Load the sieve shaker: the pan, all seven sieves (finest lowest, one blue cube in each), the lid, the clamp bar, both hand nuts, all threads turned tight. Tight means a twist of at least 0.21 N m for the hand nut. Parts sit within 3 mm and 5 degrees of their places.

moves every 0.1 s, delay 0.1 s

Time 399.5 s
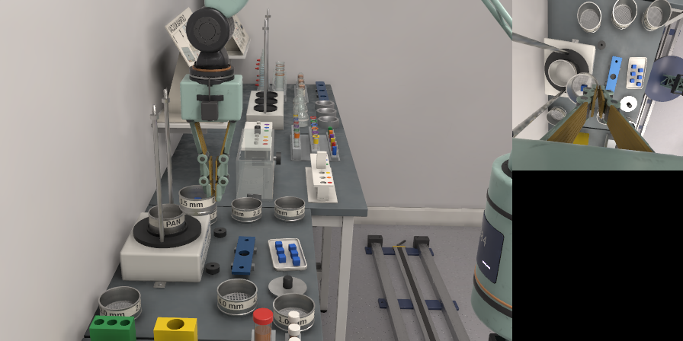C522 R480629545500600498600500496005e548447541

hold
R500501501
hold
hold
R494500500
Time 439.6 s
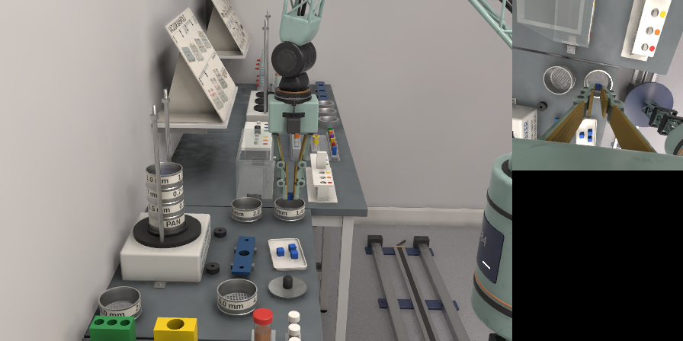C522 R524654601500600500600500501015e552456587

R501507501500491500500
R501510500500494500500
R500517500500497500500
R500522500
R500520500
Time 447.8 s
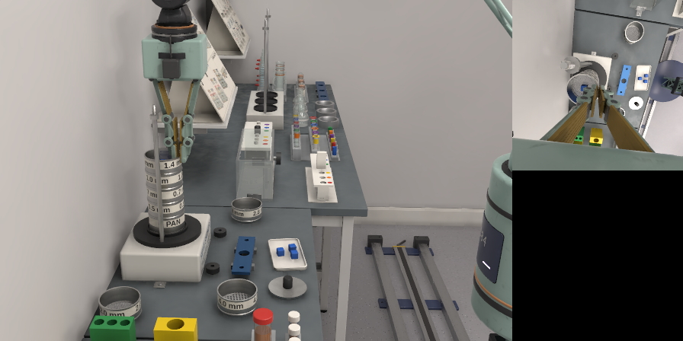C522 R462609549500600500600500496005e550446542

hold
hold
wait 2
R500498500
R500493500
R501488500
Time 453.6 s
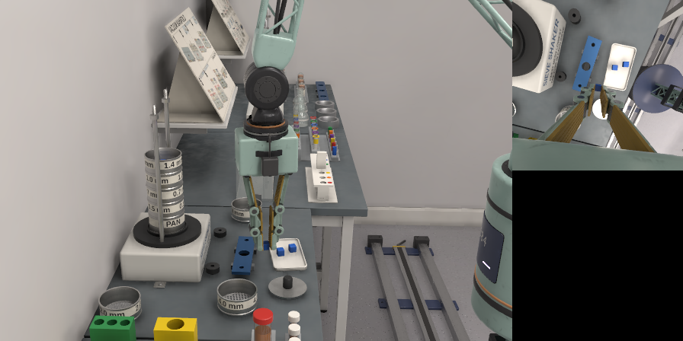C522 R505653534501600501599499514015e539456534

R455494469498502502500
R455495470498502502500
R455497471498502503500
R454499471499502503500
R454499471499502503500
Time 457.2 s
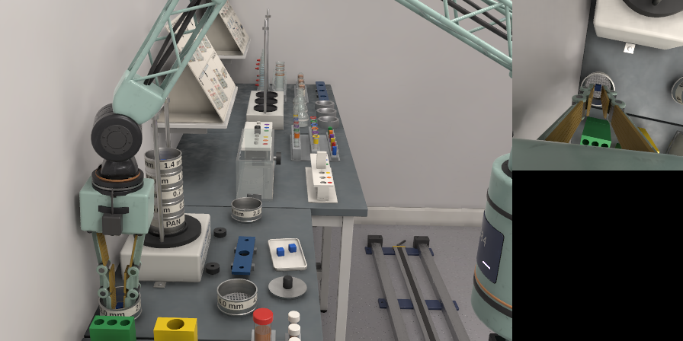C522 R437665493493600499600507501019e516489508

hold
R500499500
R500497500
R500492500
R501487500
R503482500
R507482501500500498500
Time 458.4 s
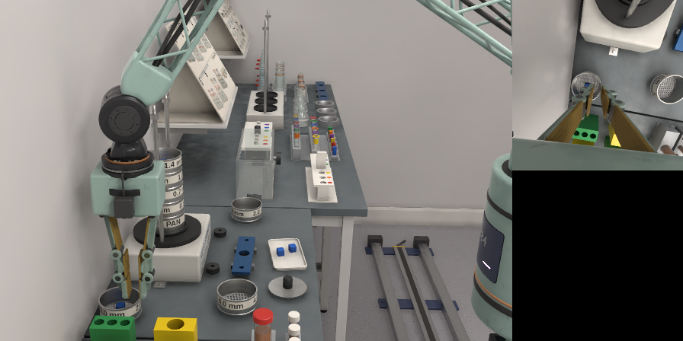C522 R445658495498600500600502501019e520482509

R502514500500500499500
R500508500500500499500
R500503500
R500500500
hold
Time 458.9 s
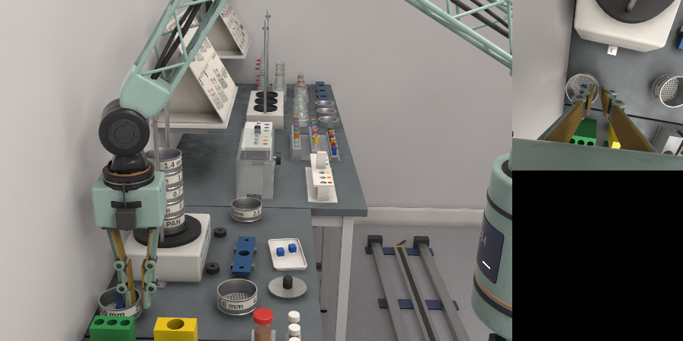C522 R446663495500600500600500501019e517486508

hold
hold
R500500500500500500481
hold
hold
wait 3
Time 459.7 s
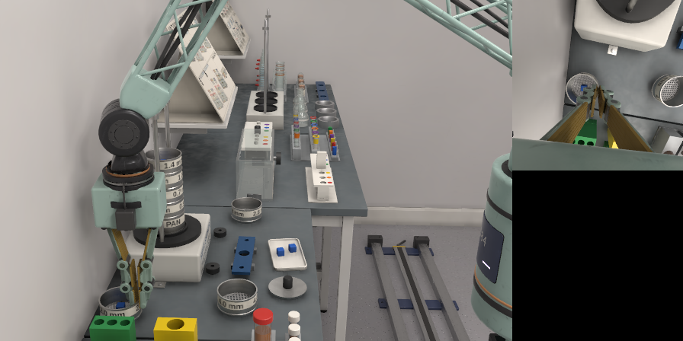C522 R446663495500600500600500501005e517486508

hold
R500499500
R500496500
R500490500
R503480503
R507470507
R513462513
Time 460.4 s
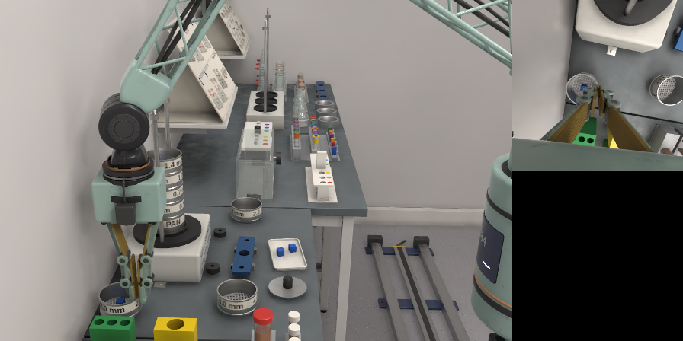C522 R446659496500600500600500501005e519483509

R518459519
R522457523500499499500
R523457524
R523458524
R523458523
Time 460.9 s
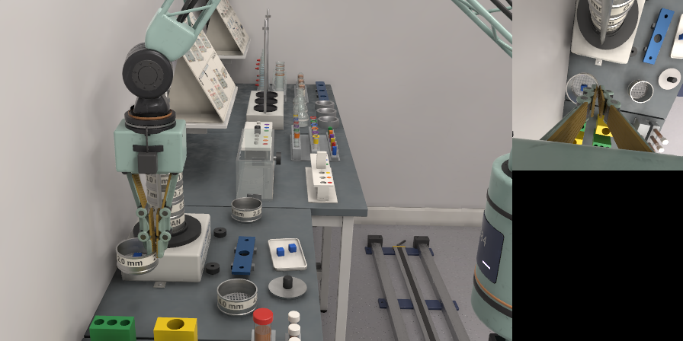C522 R455638505498600499600502502005e533463516

R523458524
R523457524
R522457524
R523458524501499498500
R522458525
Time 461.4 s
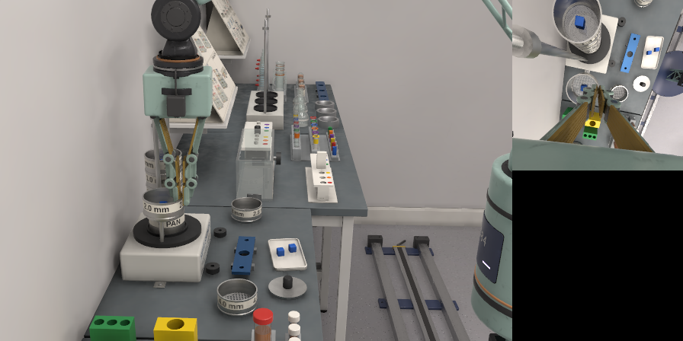C522 R467616517498600499600502502005e550446525

R523460526501500498500
R520464531501501498500
R518471538501502498500
R513481543501503498500
R508492544501505498500
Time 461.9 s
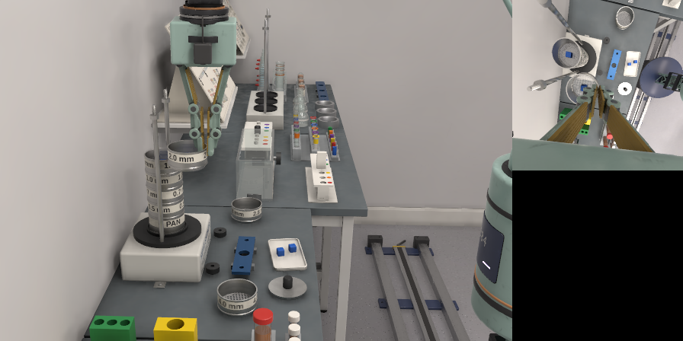C522 R478597532499600500600501501005e567433533

R503501537501504499500
R501504525501503499500
R500503514
hold
hold
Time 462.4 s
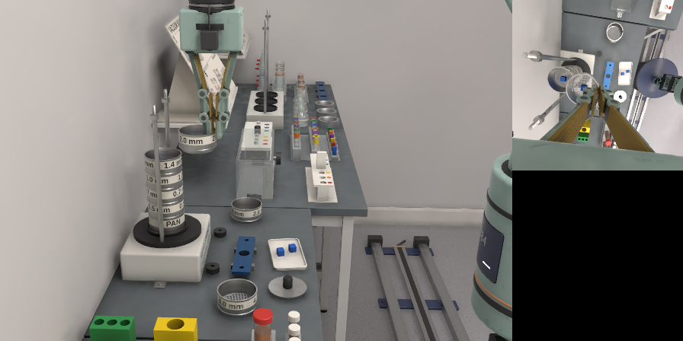C522 R481595548500600499600500496005e568432541

hold
R494500500
R487500501
R475502501
R467502501
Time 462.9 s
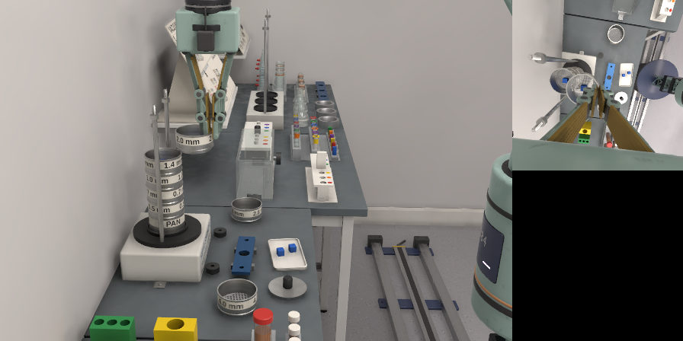C522 R478596548500600500600500496005e566434541

R464503501
R468503502
R479506501
R490509500
R497510500
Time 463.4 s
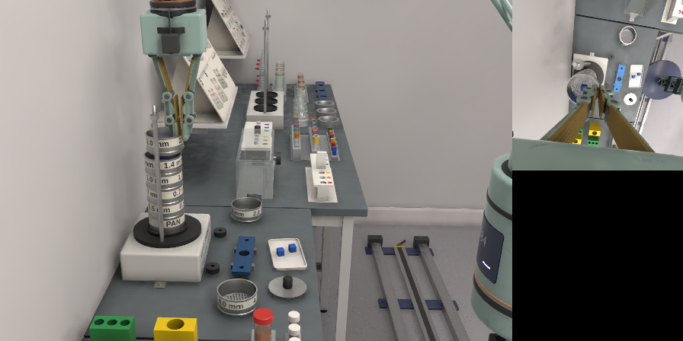C522 R462597549502600500600498496005e555442542

R500508500
R501505500
hold
hold
R500501500500500500515
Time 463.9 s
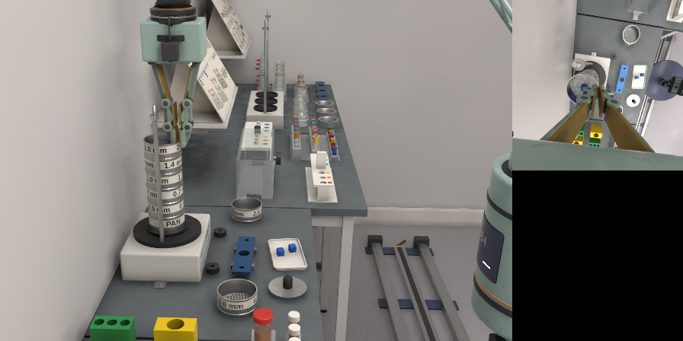C522 R462601549500600500600500496005e554443542

hold
hold
hold
hold
R500500500
hold
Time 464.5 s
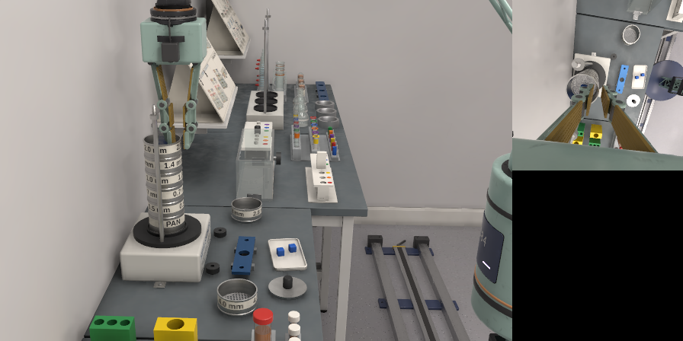C522 R462601549500600500600500496021e554443542

R500499500
R500495500
R500489500
R503485500
R508483500
R519487499
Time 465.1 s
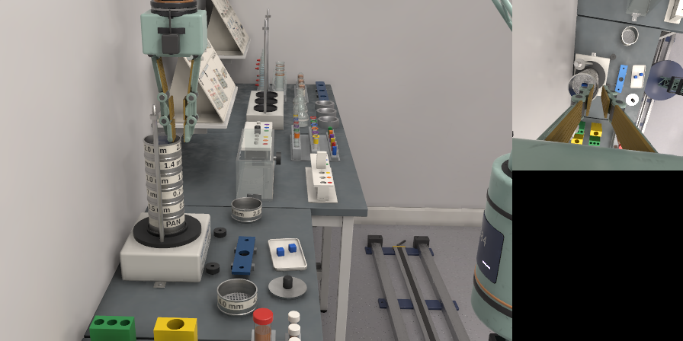C522 R463596549500600500600500496021e556441541

R532492499
R543503500
R547515502
R545528504500499499500
R539537506500498499500
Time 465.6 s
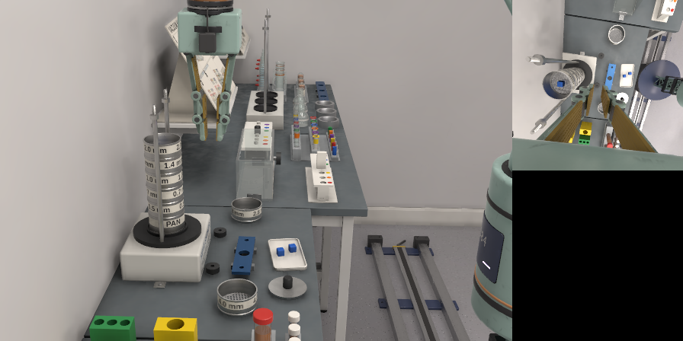C522 R481598549499600500600501496021e568433541

R534543508500497498500
R532546509500497498500
R531546508500496499500
R530545508500496499500
R530546509500496499500
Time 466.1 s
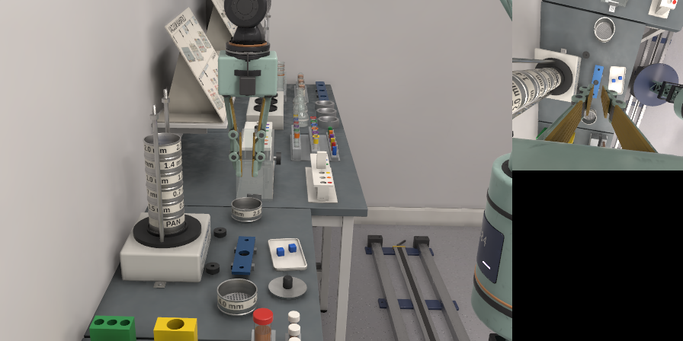C522 R499621553499600500600501502021e564436545

R530546509501497499500
R531546508501497500500
R530546508501496500500
R529544509500496500500
R527541507500497499500
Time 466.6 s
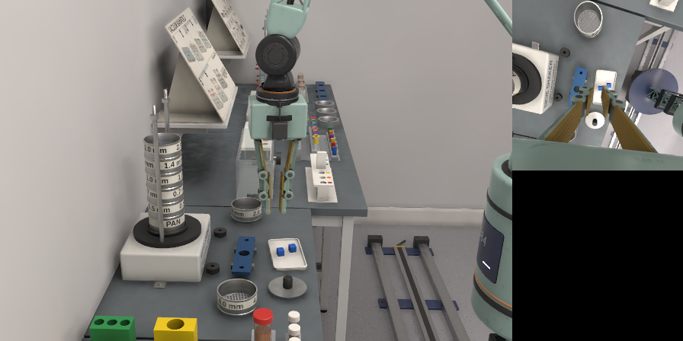C522 R515645558499600500600501509021e551446551

R522533506500498499500
R516522504
R509511502501499500500
R503504500
R500501500
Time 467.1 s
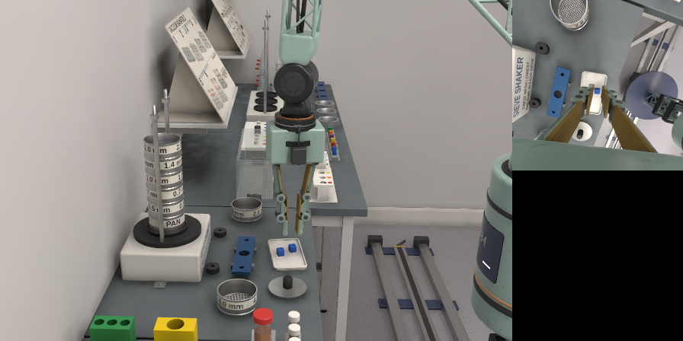C522 R523658560500600500599500511021e540456557

hold
hold
hold
R500504500
R500509500500499500500
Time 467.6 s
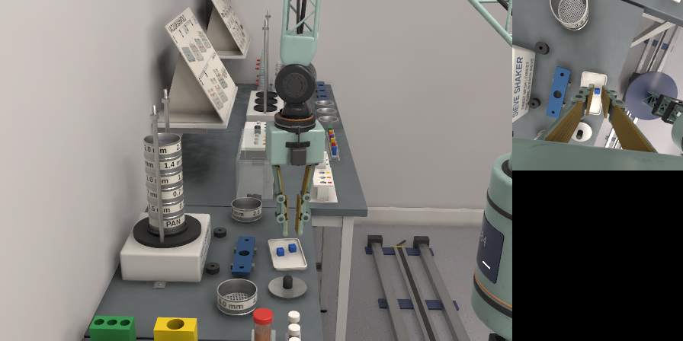C522 R523658560500600500599500511021e540457556

R500514500
R500516500
R500515500
R500512500500500500500
hold
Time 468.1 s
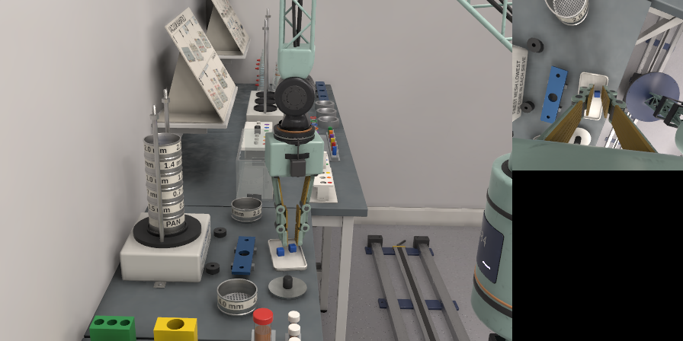C522 R523665560500600500599500512021e535463558

hold
hold
R500500500
R500501500500500500490
R500500500
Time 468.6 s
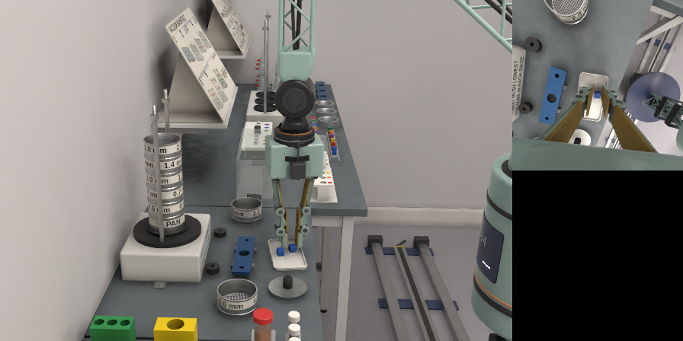C522 R523666560500600500599500512021e533464558

hold
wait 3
R500500500500500500494
hold
R500498500
R500493500
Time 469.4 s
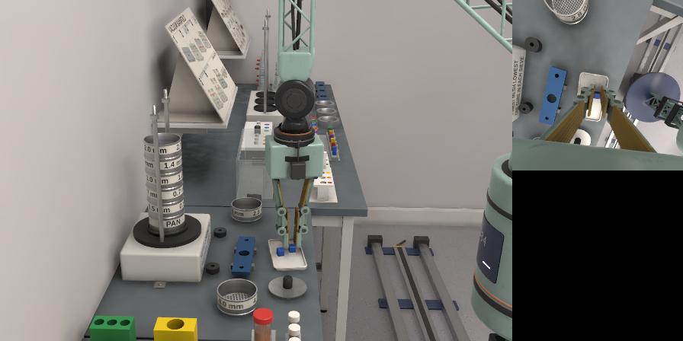C522 R523666560500600500599500512015e533464558

R500488501
R498481504
R495477509
R489478519500499499500
R482483530500498500500
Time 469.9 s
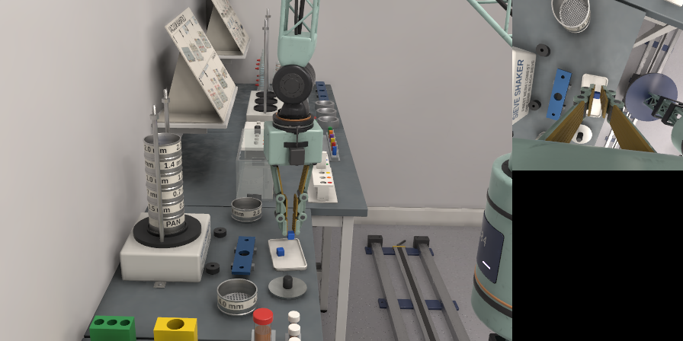C522 R522657562500600500599500513015e540457558

R477487538500498500500
R475489542500498500500
R474492544501498500500
R473496544501498501500
R473499544502498501500
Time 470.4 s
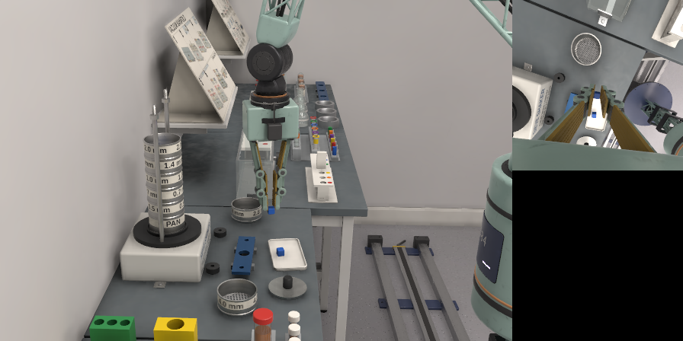C522 R509651583501600498599499517015e545455570

R474503543502498501500
R476505540502498501500
R479506535
R485506524502499502500
R491504514
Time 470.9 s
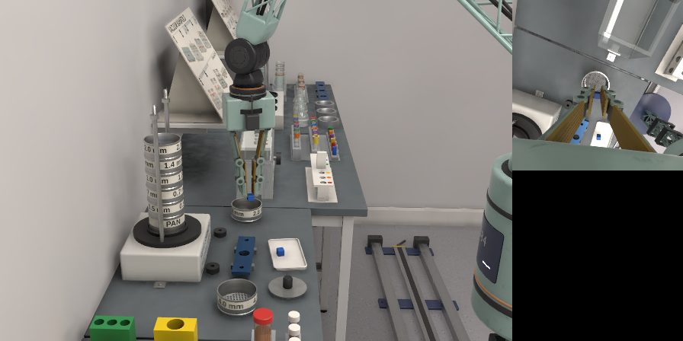C522 R497653603501600498598499519015e544461582

R496503506
hold
hold
hold
R500506501
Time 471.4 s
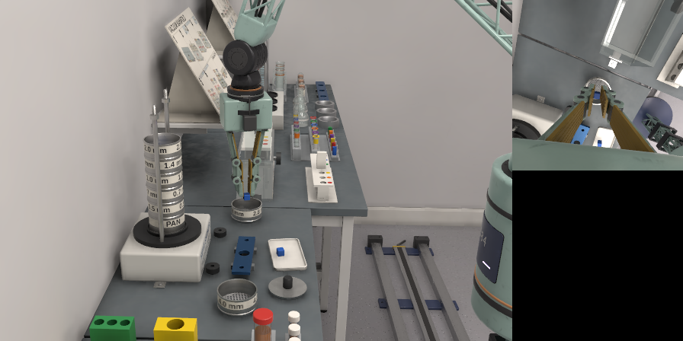C522 R496654605500600500598500520015e543463584

R500513501
R500521501
R500524500
R500521500
R500513500
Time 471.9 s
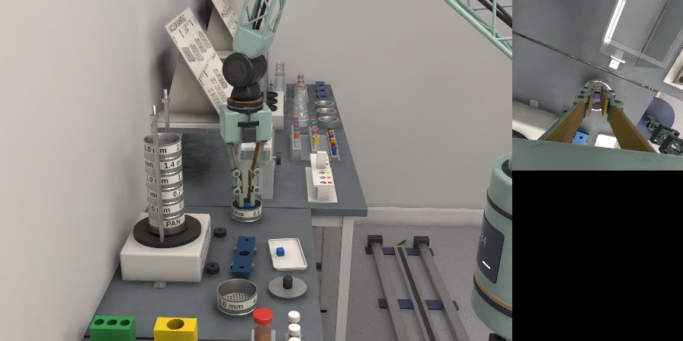C522 R496663606500600500598500520015e539469586

hold
R500502500
hold
hold
R500500500500499500510
R500500500500499500506
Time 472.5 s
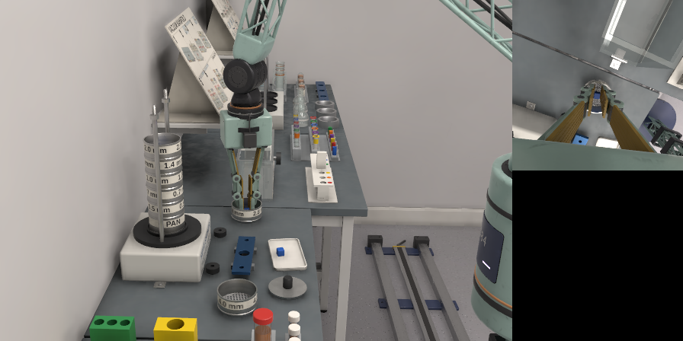C522 R496665606500600500598500520015e537471587

hold
hold
hold
R500499500
R500498500
R500492500
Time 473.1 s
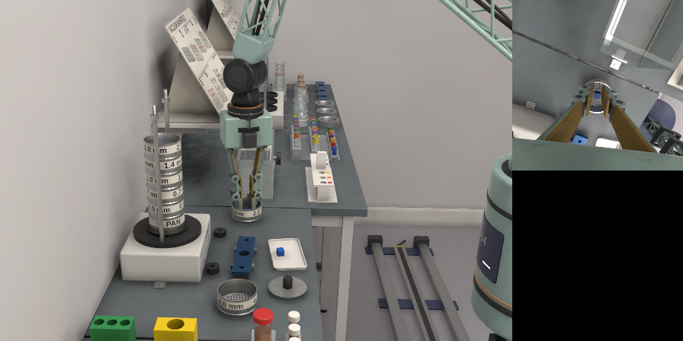C522 R496665606500600500598500521021e537471587

R500487500
R503482500
R507482499
R516487498
R524496497
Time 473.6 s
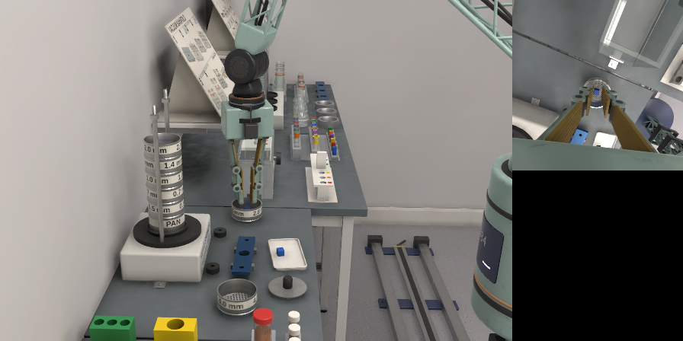C522 R497658606500600500598500521021e541466585

R521507497
R513513498
R506516499
R502514500
R500508500
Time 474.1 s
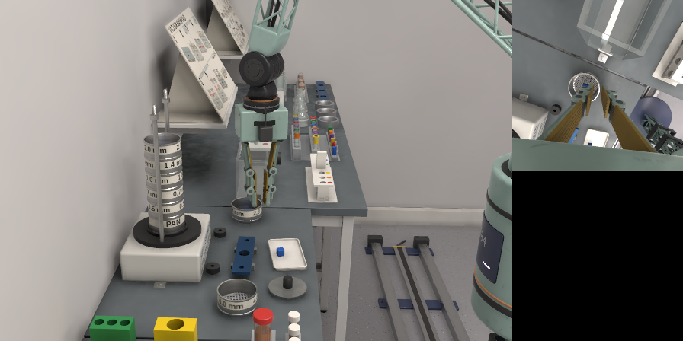C522 R505661605499600500598501521021e542465587

hold
R500500500
hold
R500500500500500500479
hold
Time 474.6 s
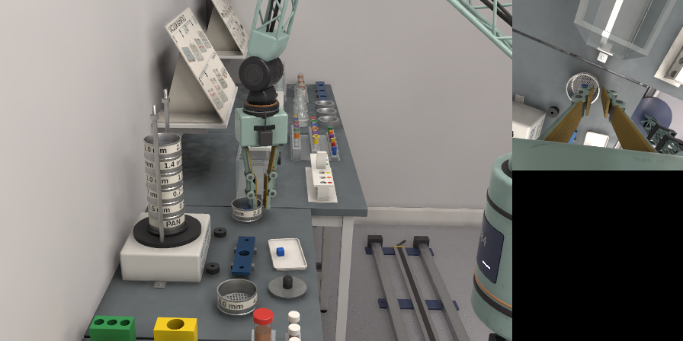C522 R505663605500600500598500521021e541467588

R500500500
hold
hold
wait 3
R500498500
R500493500
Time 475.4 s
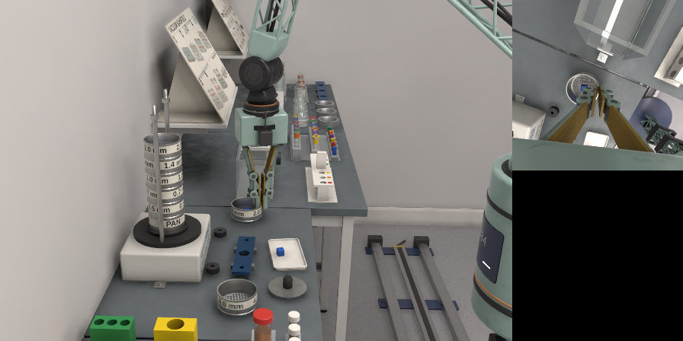C522 R505663605500600500598500521005e541467588

R499486499
R498475493500501500500
R495465487500502500500
R492458479500503500500
R490458472500504499500
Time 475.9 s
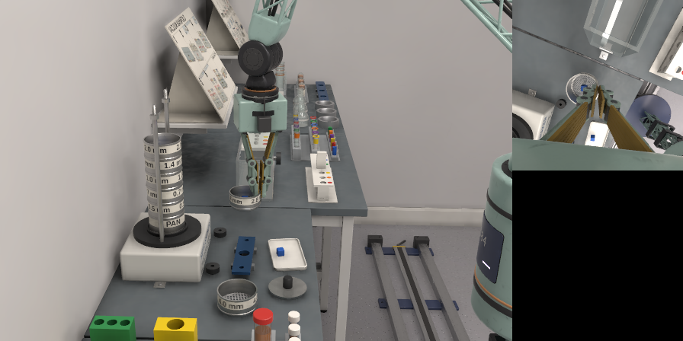C522 R504651601499600500598501519005e546460583

R488459468499504499500
R488458468499504499500
R488458468499504500500
R488458468499505500500
R488458468498505500500
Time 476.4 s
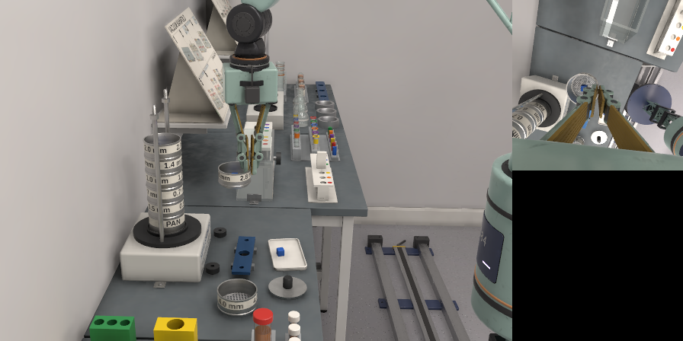C522 R498629585500600502599500511005e556445566

R488458468498504500500
R488459468498504500500
R488459468499504500500
R488459469499504500500
R488458468499504499500
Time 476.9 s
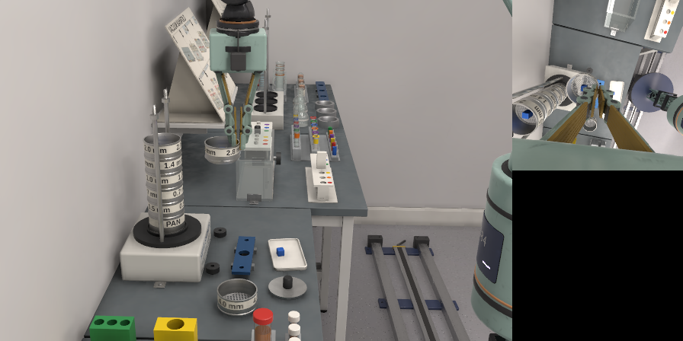C522 R492607568500600501600500503005e567434552

R488459468498504499500
R487461469498504500500
R486469472499504500500
R484480476499503500500
R483492482
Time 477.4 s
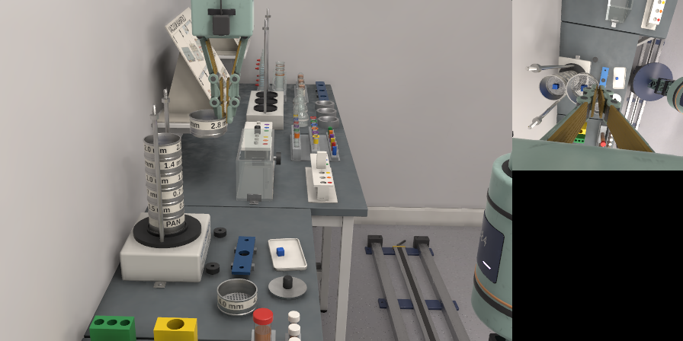C522 R485588552500600501600500496005e575428542

R487499489
R493502495
hold
hold
hold
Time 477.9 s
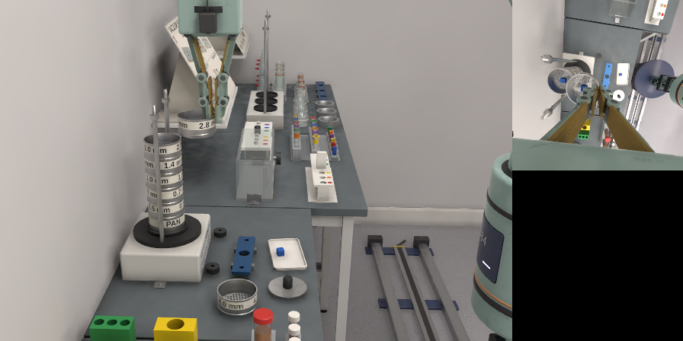C522 R480587548501600500600500495005e573430540

R494500500
R486501501
R474502501
R467503501
R464502501
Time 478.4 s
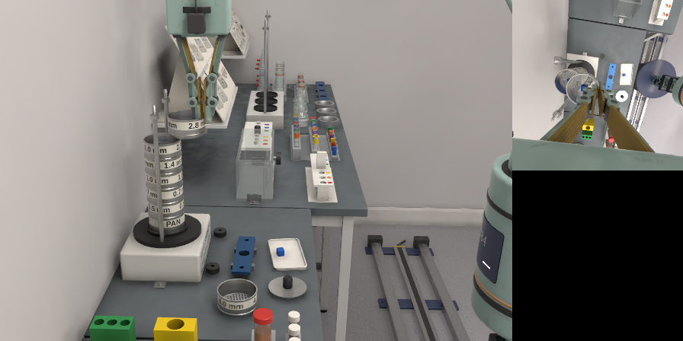C522 R473587549501600500600499495005e569432541

R468503501
R479506501
R490510501
R498510500
R500508500
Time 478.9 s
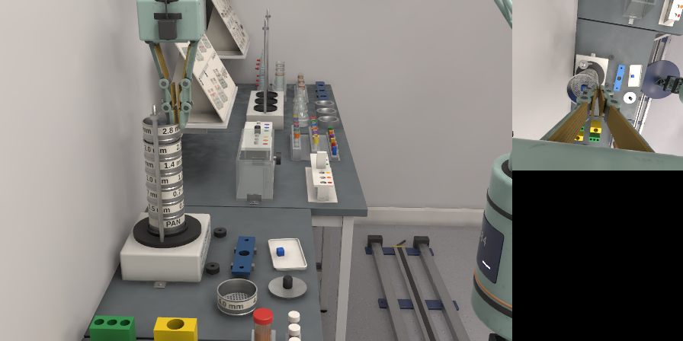C522 R462591549501600500600499495005e558440541

hold
hold
R500501500
hold
R500501500500500500515
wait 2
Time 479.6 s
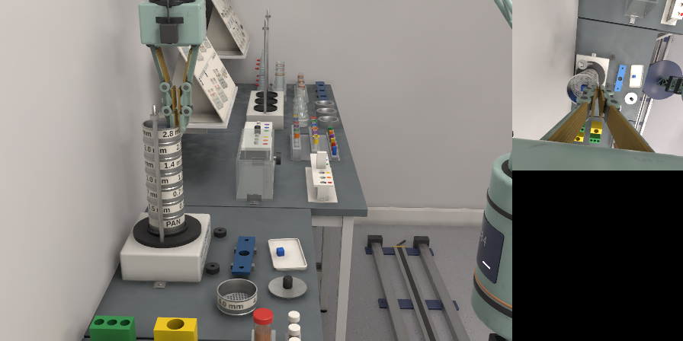C522 R462592549500600500600500495005e558440541

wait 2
R500500500
hold
R500499500
R500496500
R500490500
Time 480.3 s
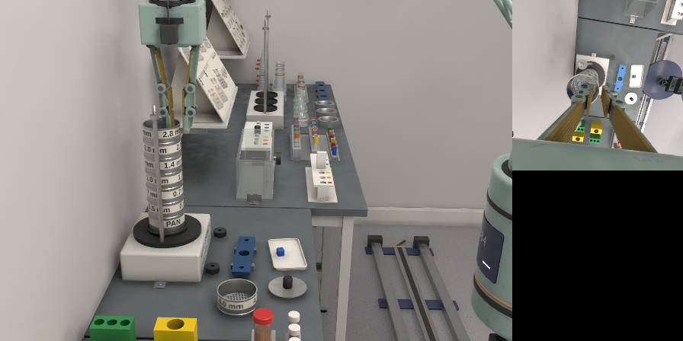C522 R462592549500600500600500495021e558440541

R502486500
R506482500
R515485499
R527491499
R538501499
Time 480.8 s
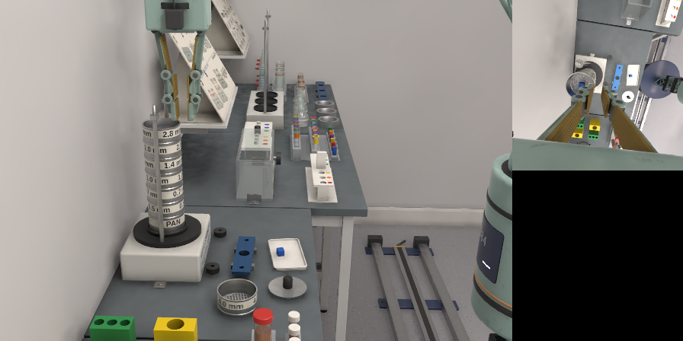C522 R466585549500600500600500495021e563436541

R544511500500499500500
R542522501
R537532502500498499500
R531541503500497498500
R526546503500496498500
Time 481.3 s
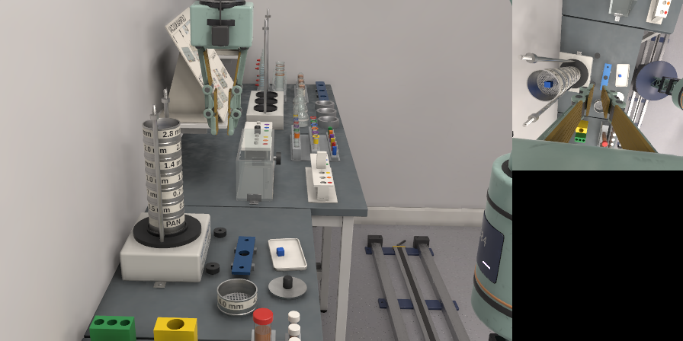C522 R486595549499600500600501498021e573429541

R523547503500496499500
R522547502500495499500
R523547502500495499500
R522547502500496500500
R523547503500496500500
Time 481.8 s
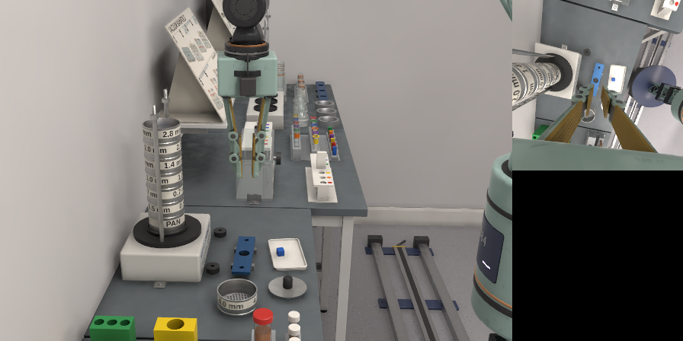C522 R499620550500600500600500506021e563436543

R523547503500495500500
R522548503500495500500
R522546503500496500500
R522544503500496500500
R520540502501496500500
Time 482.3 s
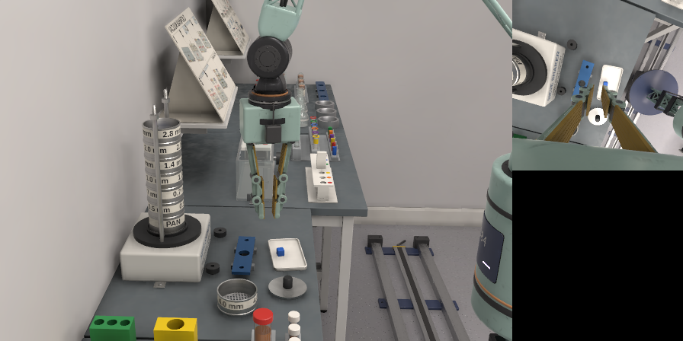C522 R510645552500600499599500514021e549447547

R516532501501497500500
R510522501500498500500
R506511501
hold
R500500499
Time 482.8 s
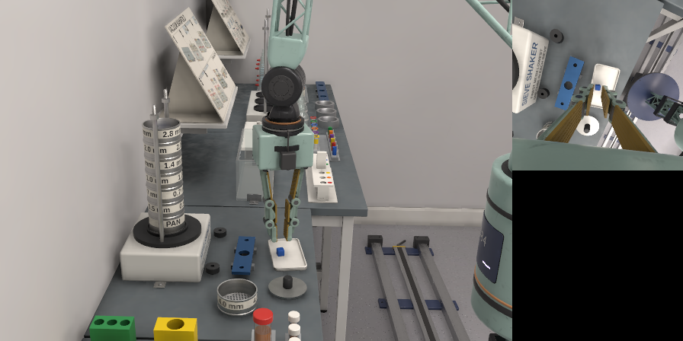C522 R516658553500600500598500518021e538457550

hold
R500501500
hold
hold
R500504500
R500509500
